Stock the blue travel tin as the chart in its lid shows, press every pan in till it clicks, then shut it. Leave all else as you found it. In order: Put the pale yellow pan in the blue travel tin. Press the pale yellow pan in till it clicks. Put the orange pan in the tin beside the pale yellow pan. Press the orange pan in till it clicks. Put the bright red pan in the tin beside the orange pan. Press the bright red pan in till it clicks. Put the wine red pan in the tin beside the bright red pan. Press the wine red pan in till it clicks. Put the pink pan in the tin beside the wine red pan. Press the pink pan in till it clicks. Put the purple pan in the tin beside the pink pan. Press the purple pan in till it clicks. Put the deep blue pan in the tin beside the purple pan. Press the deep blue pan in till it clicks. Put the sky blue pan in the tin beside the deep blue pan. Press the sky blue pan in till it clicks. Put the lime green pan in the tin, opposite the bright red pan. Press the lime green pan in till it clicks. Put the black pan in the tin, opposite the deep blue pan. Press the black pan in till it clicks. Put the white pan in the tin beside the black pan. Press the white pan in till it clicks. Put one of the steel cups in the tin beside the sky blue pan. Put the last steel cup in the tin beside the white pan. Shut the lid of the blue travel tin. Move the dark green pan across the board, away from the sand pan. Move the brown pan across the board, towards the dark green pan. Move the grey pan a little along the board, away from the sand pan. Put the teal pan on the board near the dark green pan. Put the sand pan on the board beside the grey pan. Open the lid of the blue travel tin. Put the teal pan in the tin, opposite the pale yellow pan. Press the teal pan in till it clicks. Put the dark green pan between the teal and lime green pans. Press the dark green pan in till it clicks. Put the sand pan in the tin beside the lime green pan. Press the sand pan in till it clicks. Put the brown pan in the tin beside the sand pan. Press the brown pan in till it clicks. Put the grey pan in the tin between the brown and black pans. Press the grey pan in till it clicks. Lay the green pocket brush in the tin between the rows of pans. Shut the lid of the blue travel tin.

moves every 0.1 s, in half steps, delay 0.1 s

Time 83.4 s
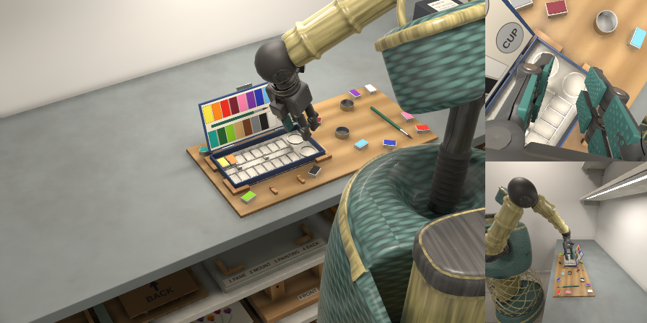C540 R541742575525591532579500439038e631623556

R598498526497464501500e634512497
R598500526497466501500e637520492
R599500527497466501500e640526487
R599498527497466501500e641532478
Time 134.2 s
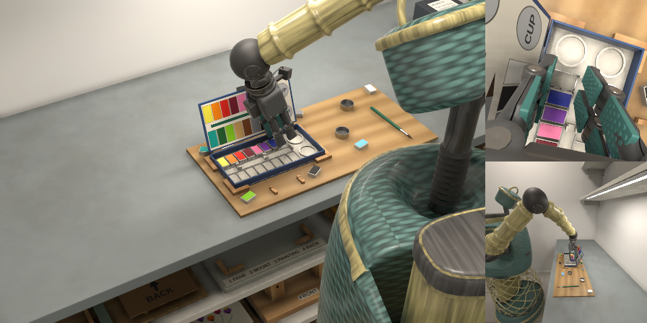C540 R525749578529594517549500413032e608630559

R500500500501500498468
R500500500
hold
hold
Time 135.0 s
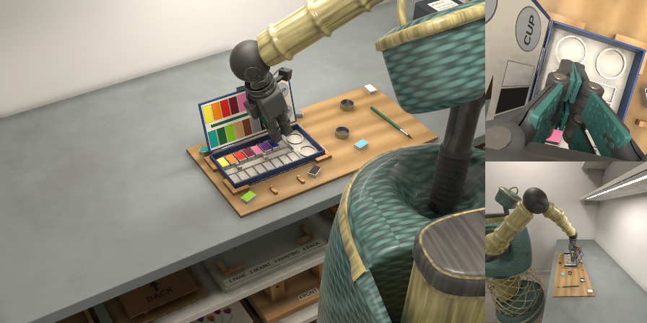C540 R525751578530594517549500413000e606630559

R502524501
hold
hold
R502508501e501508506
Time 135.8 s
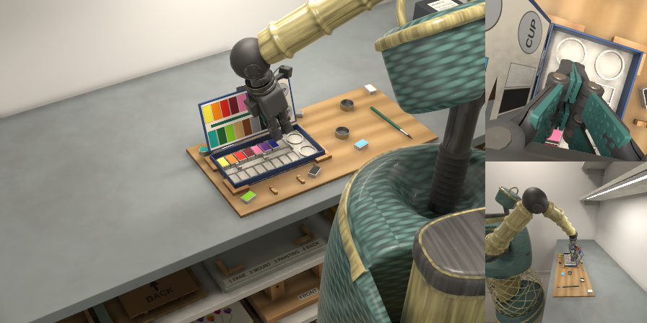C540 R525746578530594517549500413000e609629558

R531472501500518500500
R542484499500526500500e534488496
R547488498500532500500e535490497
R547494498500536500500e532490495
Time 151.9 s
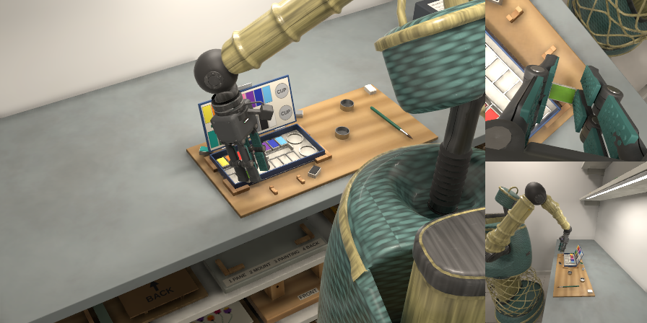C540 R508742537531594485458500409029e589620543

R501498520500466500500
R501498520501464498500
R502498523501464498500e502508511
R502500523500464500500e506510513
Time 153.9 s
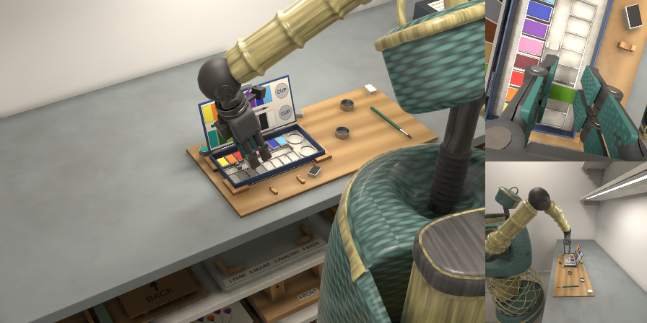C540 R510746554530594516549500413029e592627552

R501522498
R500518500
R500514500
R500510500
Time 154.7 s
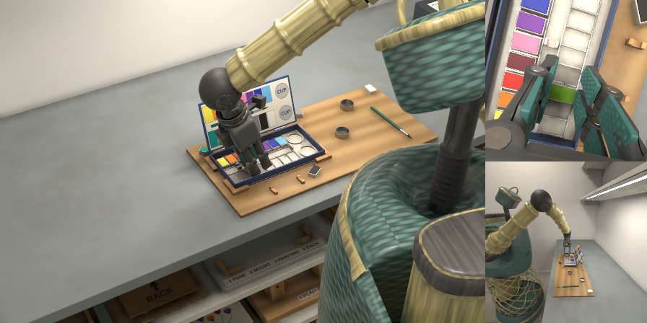C540 R510752554530594516549500413029e590629552

hold
R500500500500498500510
R498500499500498500503
R498496499
R499490497
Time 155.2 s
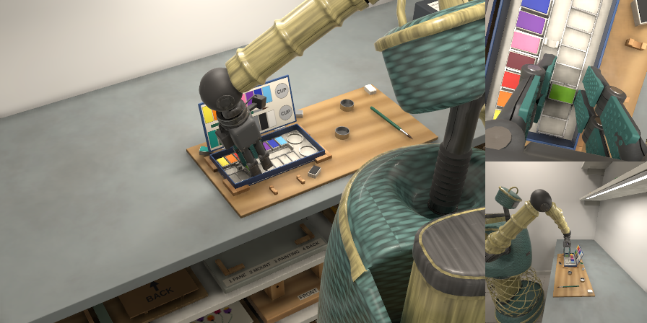C540 R510752554530594517549500413034e590628552

R505486503
R512488508e518496505
R513494506e517500507
R508498503
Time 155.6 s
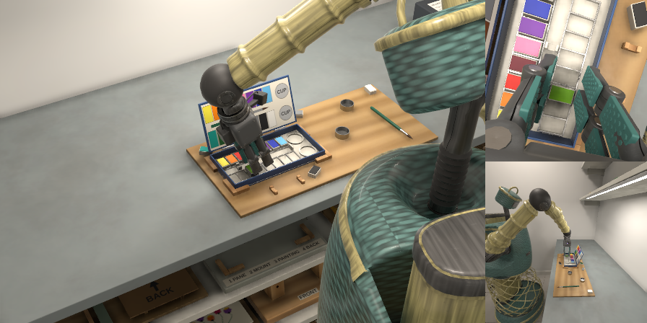C540 R511749555530594517549500413032e593628553

hold
hold
R500500500500500500468
hold
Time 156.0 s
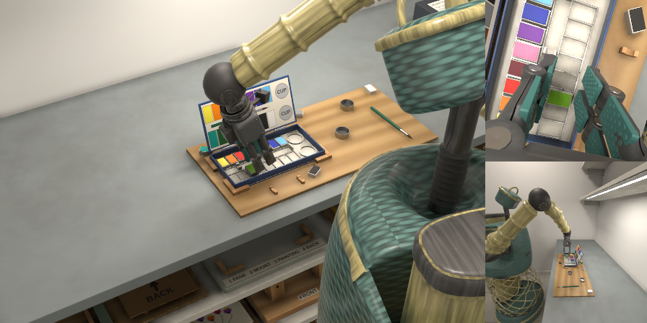C540 R512749555530594517549500413030e593628553

hold
hold
hold
hold
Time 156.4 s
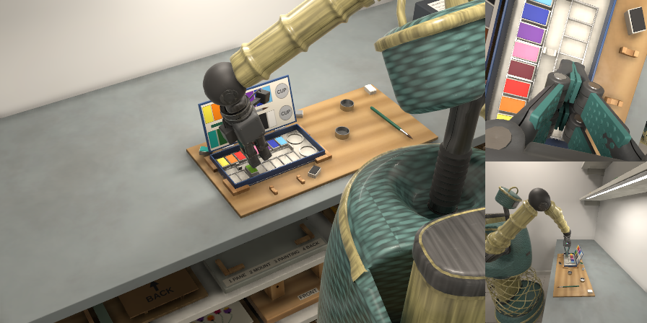C540 R512749555530594517549500413000e593628553

R500506500
R502520501
R502526501
R502522501
R501524503
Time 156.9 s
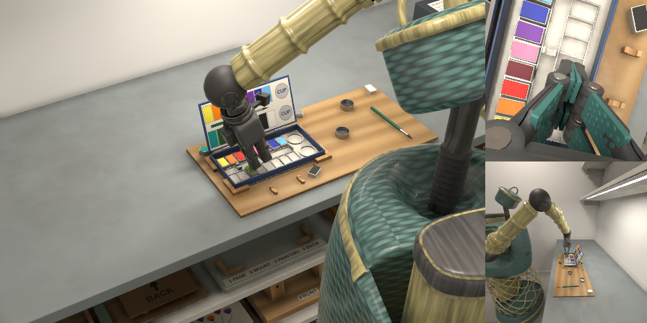C540 R512751555529594517549500413000e593628553

hold
hold
R501508503
R501492503
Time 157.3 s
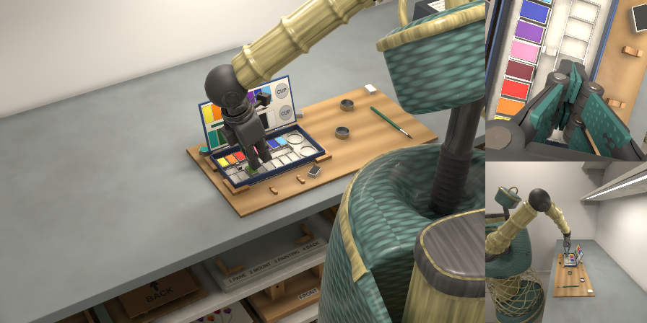C540 R512751555529594516550500413000e593628553

R502474501e507488493
R503458499503502499538e517484492
R513462499502508501500e522482493
R523476498500516500500
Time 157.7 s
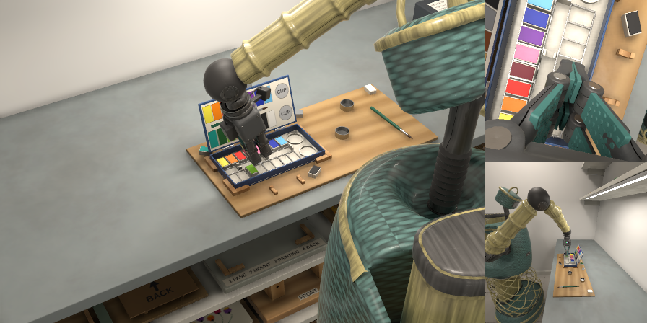C540 R513745555530594517548500412010e596625552

R531484497500524500500
R537488495500530500500
R538492497498534499500
R538496497498536499500
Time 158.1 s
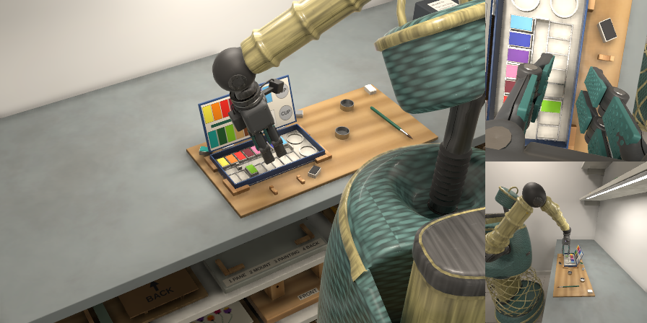C540 R520742555532594511531500405038e602621550

R537498495500536500500e527492499
R537498495500536500500e527492499
R535500497500536500500e526492498
R534500496500538500500e526492498
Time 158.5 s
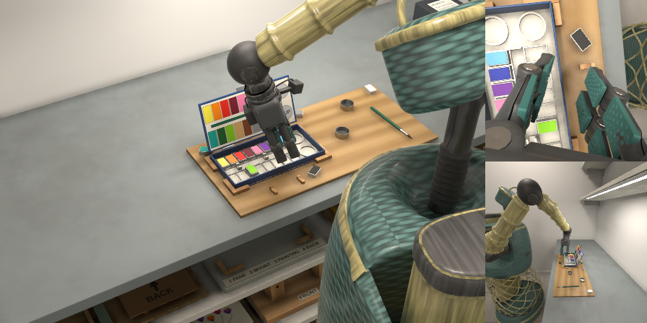C540 R529742554534594500500500400038e608619549

R535500494500538500500e527490496
R537502495500536500500e527490496
R538504497500536500500e529492495
R535504497500534500500e529492495
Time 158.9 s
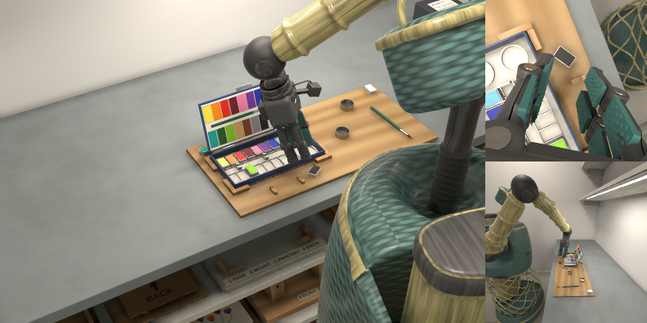C540 R536742553533594492476500403038e614617548

R534506496498530499500e527494496
R531510497498526499500e524496499
R526516498500522500500e518500502
R518518498500516500500
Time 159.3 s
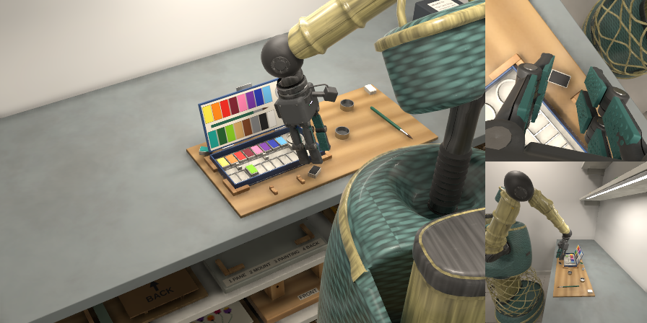C540 R543744552530594484455500411038e619616548

R509512497
R503504499
hold
hold
R498510499500500500496
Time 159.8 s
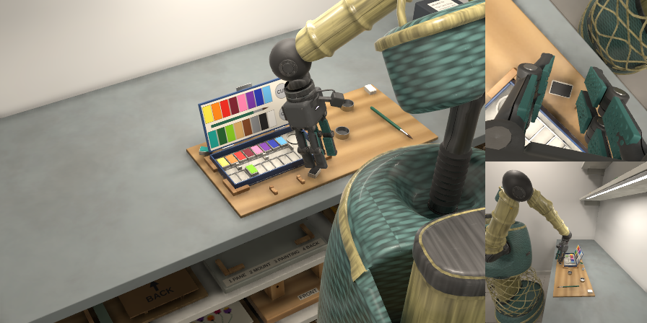C540 R545746552530594483451500413038e620616549

R499518497
R501522498
R500522500
R500520500
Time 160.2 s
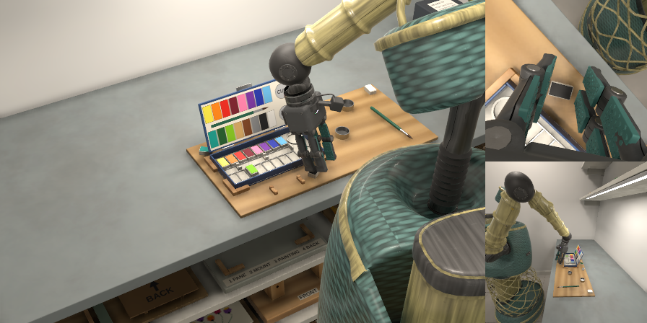C540 R545750552530594483451500413034e618618550

R500516500
R500510500
R500506500
hold
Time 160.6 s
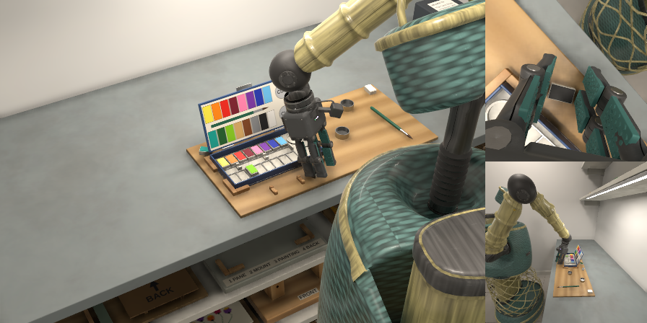C540 R545753552530594483451500413034e616619551

hold
R500500500500500500486
hold
hold
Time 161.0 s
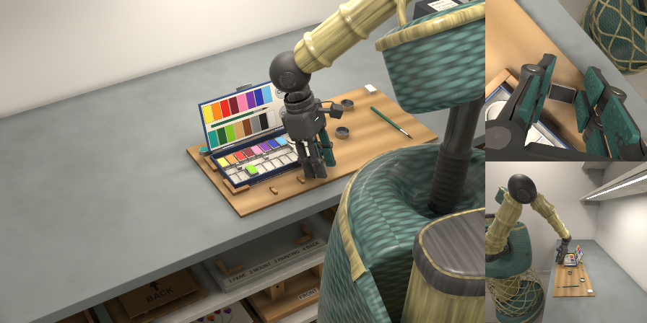C540 R545753552530594483451500413029e616619551

hold
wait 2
R500492500
R500484500e509496497
R500470500e515490491
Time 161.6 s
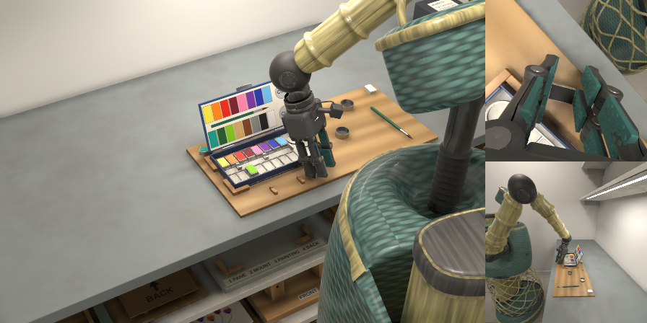C540 R545751552530594483451500413029e617618550

R501458506500498500500e520486487
R509456530500490500500e530492494
R521464555501480498500e537502505
R530478575501470498500
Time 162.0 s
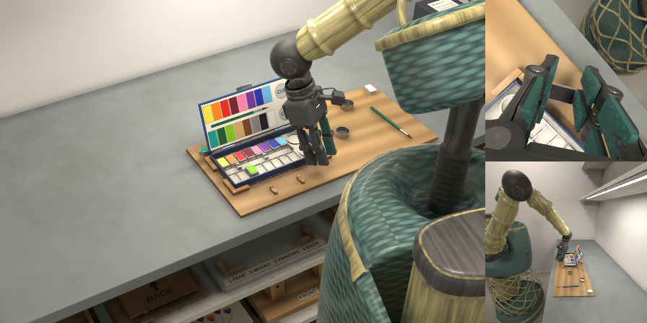C540 R546744556530594485455500410029e624617549

R530490585500464500500
R531496583500462500500
R529500579501462498500e527520520
R522500572501464498500e523520520
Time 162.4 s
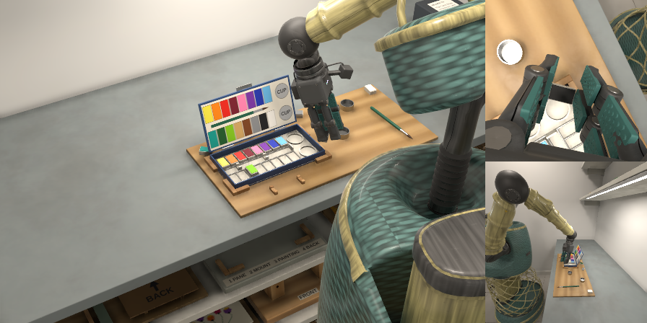C540 R553741574533594492480499402029e631621554

R514500562501468498500e515516517
R498500542503474499500e501510510
R481500518503478499500e487506506
R462500489501476498500
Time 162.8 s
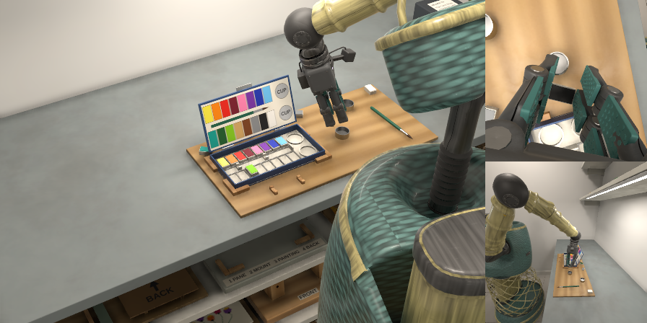C540 R555741586534594500502500400029e632624557

R449500469500470500500
R442500454500466500500
R437500446500464500500e457496496
R432504440499462502500e453500498
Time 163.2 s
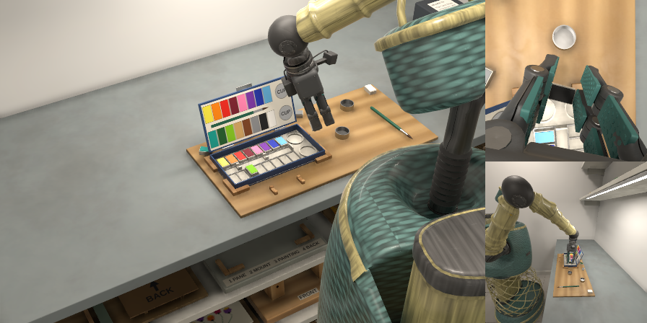C540 R544741578534594509525500403029e622623555

R433510439499464502500e447502496
R443520448500472500500e449506497
R461526465500482500500
R481518482499492502500
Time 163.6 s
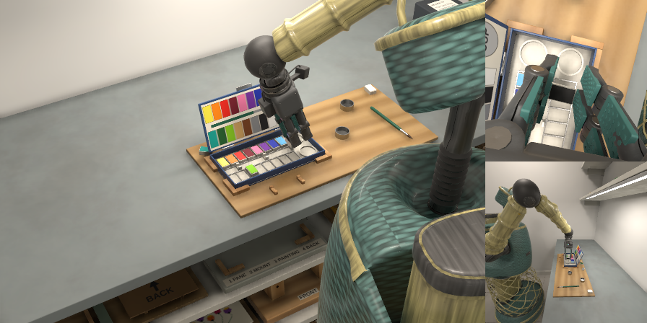C540 R530745566531594517548500412029e611624555

R494506494
hold
hold
R500512500
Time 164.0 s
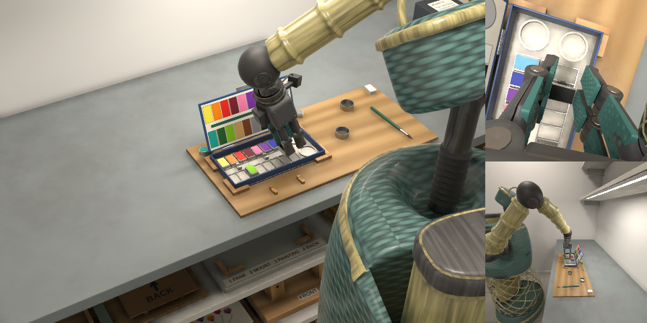C540 R529746565530594517549500413029e611624555

R501522498
R501522498
R501518498
R501512498
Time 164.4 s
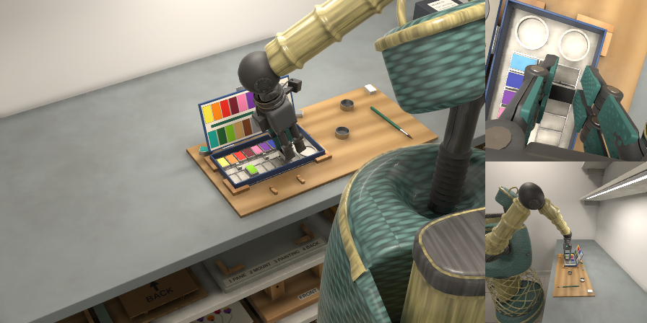C540 R529751565530594517549500413029e609626556

R500508500
R500506500
hold
hold
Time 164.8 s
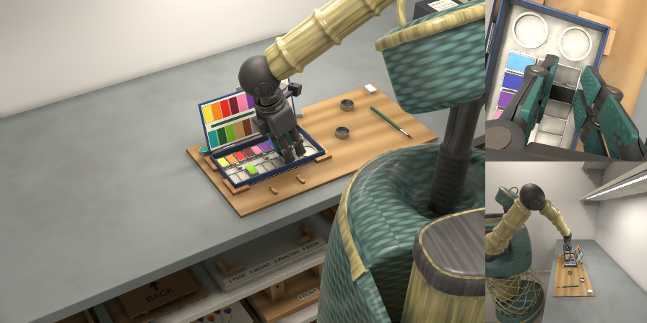C540 R529752565530594517549500413029e608626556

hold
hold
R500502500500498500510
R500502500500498500503
R500496500
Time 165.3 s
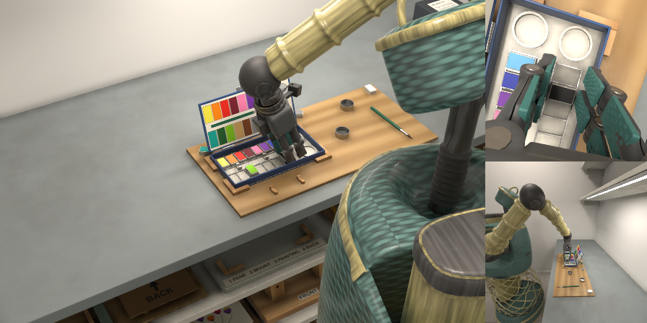C540 R529752565529594517549500413037e608626556

R500488500
R503486502
R511490505e517500504
R513494506
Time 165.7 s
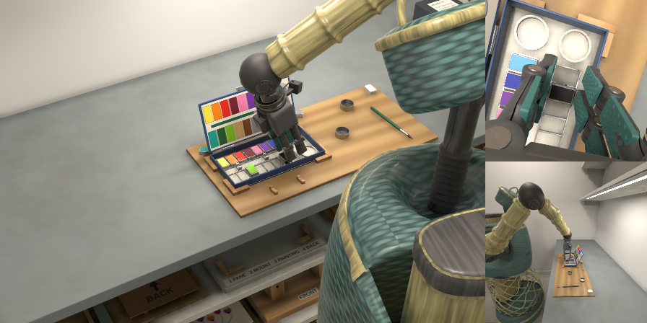C540 R531750566529594517550500413032e610625556

hold
hold
R498498499500500500468
hold
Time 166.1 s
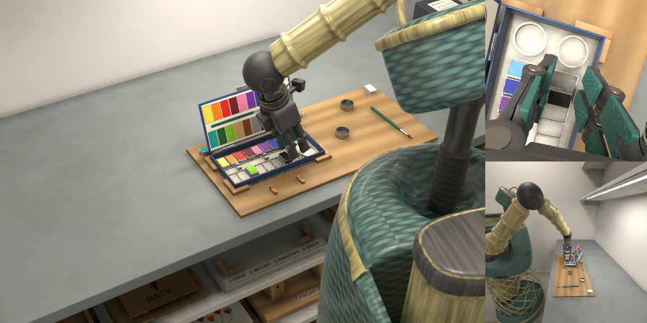C540 R531749566529594517550500413031e611625556

hold
hold
R500502500
R502514501
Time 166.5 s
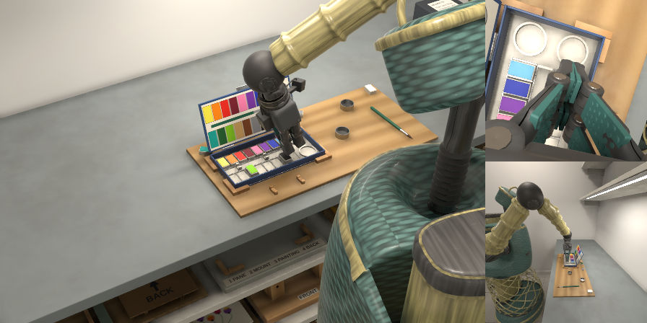C540 R531749566529594517549500413000e611626556

R502526501
R502524501
R501524503
hold
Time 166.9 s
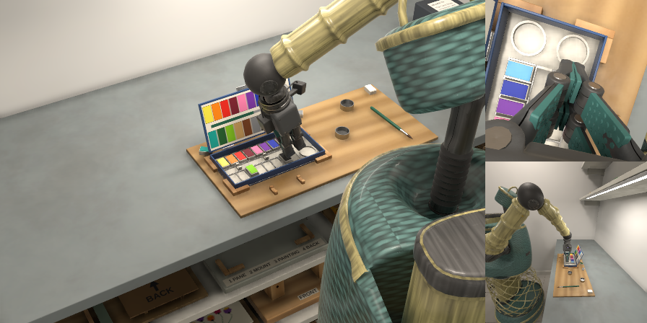C540 R531751566529594517550500413000e611626557

hold
R501508503
R501492503
R501474503e507490493
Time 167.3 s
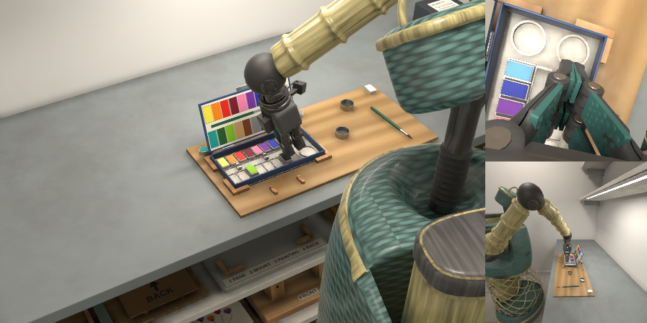C540 R531751566529594517550500413000e611626556

R503460502501500498538e517486492
R517460518e530488494
R531468540500502500500e544492498
R548480561e558500507
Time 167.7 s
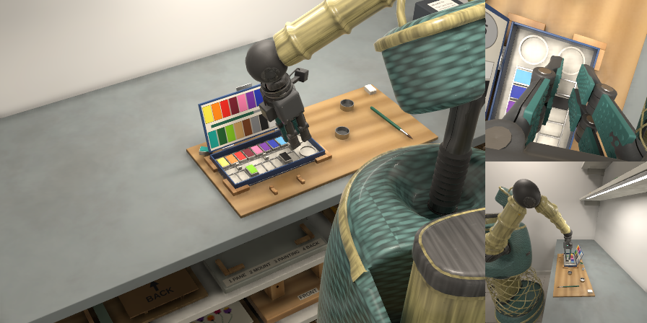C540 R535743571530594517549500413039e618623555

R560490573500502500500e562508512
R562496577e562512515
R564498578501502498500e559514513
R565498579501504498500e557514511
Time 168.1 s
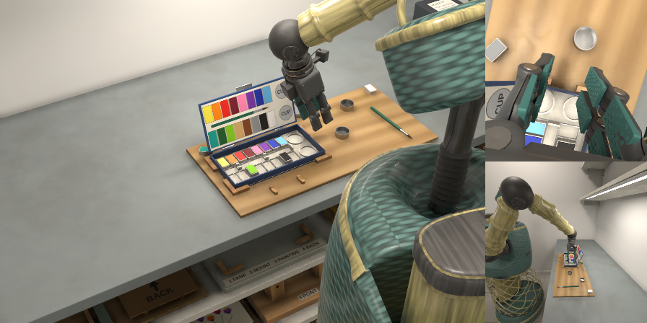C540 R548741587530594516548500412038e632626558

R564500578e556516510
R562500580500502500500e553516511
R564500578500504500500e549518509
R565498579e548518508
